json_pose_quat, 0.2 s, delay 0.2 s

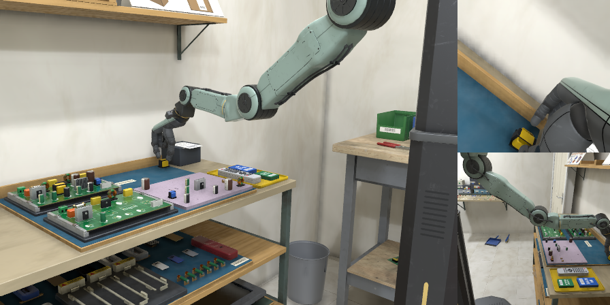R 829 -262 62, 3 -1 -100, 98 -19 3, 21, tips 20 28 148, 20 84 150, 8 52 89, -13 48 80. Base. Camera -158 1022 418, 47 -86 -21, -87 -49 1
{"arm": {"position": [0.829, -0.262, 0.062], "rotation": [0.013, 0.771, 0.637, 0.010], "gripper": 0.021, "thumb": [0.020, 0.028, 0.148], "index": [0.020, 0.084, 0.150], "middle": [0.008, 0.052, 0.089], "ring": [-0.013, 0.048, 0.080]}, "base": [0.000, 0.000, 0.000]}

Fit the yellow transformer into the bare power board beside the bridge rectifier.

{"arm": {"position": [0.828, -0.262, 0.042], "rotation": [0.015, 0.771, 0.637, 0.011], "gripper": 0.016, "thumb": [0.020, 0.032, 0.148], "index": [0.021, 0.078, 0.150], "middle": [0.008, 0.052, 0.090]}}
